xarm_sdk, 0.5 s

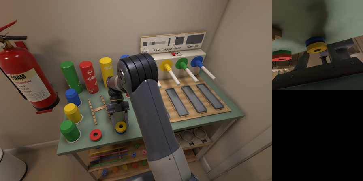R 392 138 36, -72 -1 -69, 1 -100 0, 57. Base. Head -12 44. Camera 22 137 637, 70 -15 -70, -21 -98 0
arm.set_servo_cartesian([392.0, 137.6, 35.6, 180.0, 46.3, 0.5])
arm.set_gripper_position(438)
base.move(0.0, 0.0, 0.0)
head.move(-12.1, 44.0)

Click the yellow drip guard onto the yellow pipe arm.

arm.set_servo_cartesian([405.3, 53.4, 72.0, 180.0, 27.4, 0.4])
arm.set_gripper_position(361)
base.move(-0.1, -0.1, 0.0)
